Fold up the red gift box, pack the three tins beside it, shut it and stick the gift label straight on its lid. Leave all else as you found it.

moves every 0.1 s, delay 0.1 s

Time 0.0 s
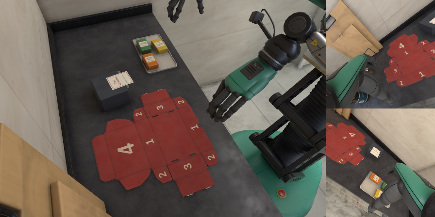C553 R519627456500600500410500457096t515488623i521606624m504606625r487607622l472604602e609542501 L540621346500600499590500543096t515512623i521394624m504394625r487393622l472396602e611590289

hold
B501497495
B505489481
B509478463
B512469448
B514463439
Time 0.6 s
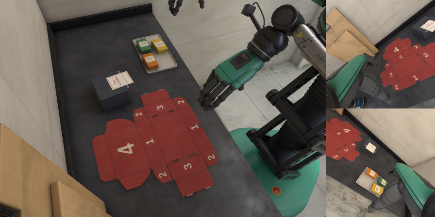C553 R520626473500600501406500465096t515488623i521606624m504606625r487607622l472604602e613542510 L530620361500600500594501535096t515512623i521394624m504394625r487393622l472396602e595590298

B514462436
B513464439
B511471450
B508480466
B503491484
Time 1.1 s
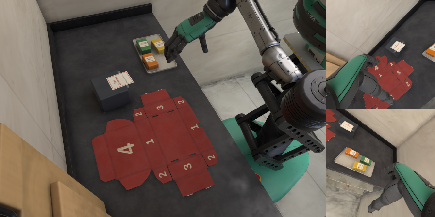C553 R525627511501600499401500484096t515488623i521606624m504606625r487607622l472604602e624542527 L513621400500600499599500516096t515512623i521394624m504394625r487393622l472396602e565590324

hold
R502497496
hold
hold
hold
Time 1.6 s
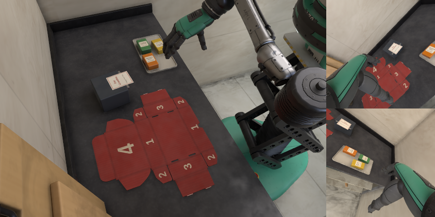C553 R526626511500600500401500485096t515488623i521606624m504606625r487607622l472604602e625542528 L513621400500600499599500515096t515512623i521394624m504394625r487393622l472396602e565590325

hold
hold
hold
hold
hold
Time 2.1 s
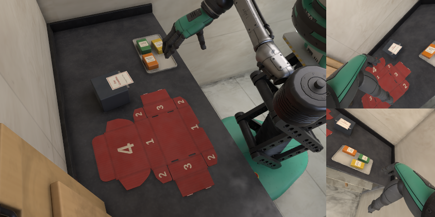C553 R526626511500600500401500485096t515488623i521606624m504606625r487607622l472604602e625542528 L513621400500600499599500515096t515512623i521394624m504394625r487393622l472396602e565590325

R500502501e502508503 L500502501e500514503
R500508500e505522507 L500508500e501543511
R500513500e506531508 L500514500e502564519
R500512500e505529505 L499513500e504565524
R500505500e505518502 Le506551526
